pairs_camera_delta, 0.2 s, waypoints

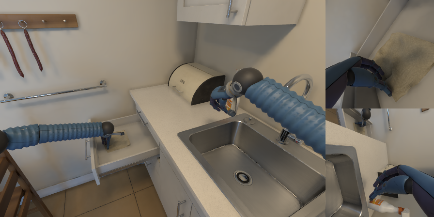R 273 4 714, 39 55 74, -67 -38 64, 18, tips 15 25 144, 23 58 142, 6 58 142, -11 58 138. L -395 261 1129, -15 88 45, 41 47 -79, 39, tips 15 -15 145, 22 -73 142, 6 -65 142, -11 -65 137. Camera 1457, 0 -86 -51

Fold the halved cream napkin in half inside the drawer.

R: position x=+0 y=+0 z=+0 grip=-1 thumb thumb_x=-1 thumb_y=-1 thumb_z=+0 index index_x=+0 index_y=+0 index_z=+0 middle middle_x=+0 middle_y=+0 middle_z=+0 ring ring_x=+0 ring_y=+0 ring_z=+0 | L: position x=-5 y=-19 z=-5 rotation rx=+1.0 ry=-0.9 rz=+1.5 grip=-5 thumb thumb_x=+0 thumb_y=+0 thumb_z=-1 index index_x=+1 index_y=+0 index_z=+1 middle middle_x=+0 middle_y=-1 middle_z=+0 ring ring_x=+0 ring_y=-2 ring_z=+0
